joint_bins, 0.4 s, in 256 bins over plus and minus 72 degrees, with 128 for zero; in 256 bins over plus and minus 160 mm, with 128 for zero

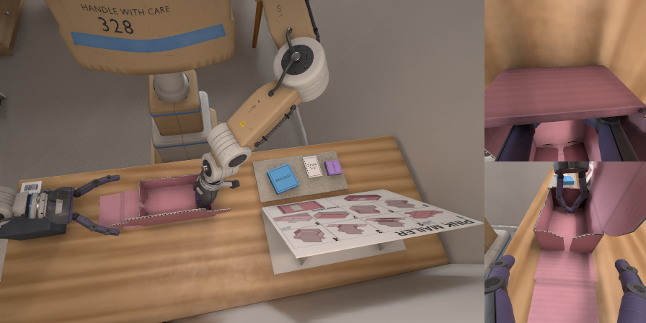R joints 62 43 -84 68 -46 39 116, 422 -173 66, -1 85 -53, 100 2 1, 126, tips 0 -77 144, 0 77 145. L joints 87 8 -121 77 -40 4 -16, 436 52 17, 10 -31 -95, 100 4 9, 0, tips 0 4 144, 0 -6 145. Torso joints 567. Base. Camera 618 104 754, -37 13 -92, 16 98 7

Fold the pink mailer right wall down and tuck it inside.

151 129 109 137 120 120 90 214 128 142 129 128 114 129 128 128 128 128 128 128 128 0 128 128 128 128 128 128 128 128 128 128
